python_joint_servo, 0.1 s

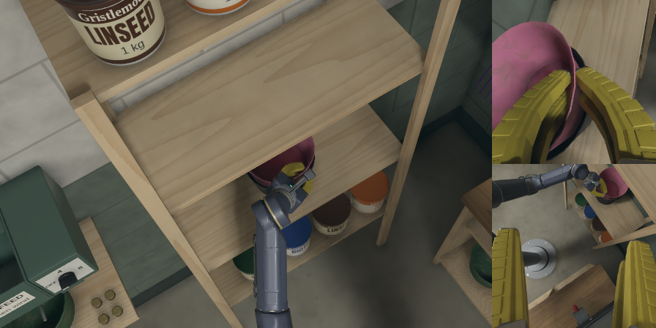R joints 165 6 -138 82 -5 82 98, 432 98 1541, -5 61 -79, 100 5 -3, 110. L joints 5 36 21 105 -149 81 -68, 595 530 931, 79 -18 -59, -44 -83 -35, 2. Camera -75 380 2356, 42 19 -89, 20 -97 -12
right.servo_j([2.884, 0.103, -2.411, 1.437, -0.095, 1.439, 1.709])
right.gripper.move(0.110)
left.servo_j([0.087, 0.621, 0.370, 1.835, -2.598, 1.412, -1.195])
left.gripper.move(0.002)

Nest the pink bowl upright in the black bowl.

left.servo_j([0.087, 0.620, 0.370, 1.837, -2.601, 1.409, -1.194])
left.gripper.move(0.031)
